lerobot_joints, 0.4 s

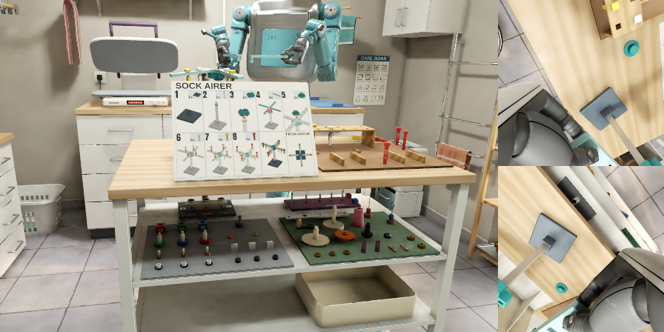R joints 15 7 -5 122 34 -87 162, 499 -128 1226, 79 62 0, -3 3 -100, 0, tips 16 39 124, 17 52 125, 6 45 62. L joints 19 4 -5 121 28 -94 163, 507 130 1226, 80 -59 -10, 8 -5 100, 0, tips 16 -40 123, 17 -53 124, 7 -45 63. Torso joints 537. Base. Camera 2076 561 1208, -90 -33 -27, -35 94 2
{"right_j1.pos": 15.0, "right_j2.pos": 6.5, "right_j3.pos": -4.6, "right_j4.pos": 122.3, "right_j5.pos": 33.5, "right_j6.pos": -86.7, "right_j7.pos": 162.5, "right_grip.pos": 0, "right_thumb_x.pos": 15.7, "right_thumb_y.pos": 39.2, "right_thumb_z.pos": 123.9, "right_index_x.pos": 16.6, "right_index_y.pos": 52.1, "right_index_z.pos": 124.8, "right_middle_x.pos": 6.3, "right_middle_y.pos": 45.0, "right_middle_z.pos": 62.3, "left_j1.pos": 18.9, "left_j2.pos": 4.0, "left_j3.pos": -5.1, "left_j4.pos": 120.7, "left_j5.pos": 28.0, "left_j6.pos": -93.8, "left_j7.pos": 162.8, "left_grip.pos": 0, "left_thumb_x.pos": 16.0, "left_thumb_y.pos": -40.2, "left_thumb_z.pos": 123.1, "left_index_x.pos": 16.9, "left_index_y.pos": -53.1, "left_index_z.pos": 124.3, "left_middle_x.pos": 6.7, "left_middle_y.pos": -44.5, "left_middle_z.pos": 63.1, "t1.pos": 537.1, "forward.pos": 0.0, "left.pos": 0.0, "turn_left.pos": 0.0}

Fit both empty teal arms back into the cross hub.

{"right_j1.pos": 14.9, "right_j2.pos": 6.4, "right_j3.pos": -4.7, "right_j4.pos": 122.4, "right_j5.pos": 33.4, "right_j6.pos": -86.7, "right_j7.pos": 162.5, "right_grip.pos": 0, "right_thumb_x.pos": 21.5, "right_thumb_y.pos": 71.4, "right_thumb_z.pos": 107.7, "right_index_x.pos": 21.4, "right_index_y.pos": 28.9, "right_index_z.pos": 113.8, "right_middle_x.pos": 6.3, "right_middle_y.pos": 45.1, "right_middle_z.pos": 62.2, "left_j1.pos": 18.8, "left_j2.pos": 4.0, "left_j3.pos": -4.9, "left_j4.pos": 120.8, "left_j5.pos": 28.1, "left_j6.pos": -93.8, "left_j7.pos": 162.8, "left_grip.pos": 0, "left_thumb_x.pos": 20.8, "left_thumb_y.pos": -64.8, "left_thumb_z.pos": 111.7, "left_index_x.pos": 21.7, "left_index_y.pos": -27.4, "left_index_z.pos": 110.5, "left_middle_x.pos": 6.7, "left_middle_y.pos": -44.6, "left_middle_z.pos": 63.1, "t1.pos": 537.2, "forward.pos": 52.6, "left.pos": -80.4, "turn_left.pos": 2.3}
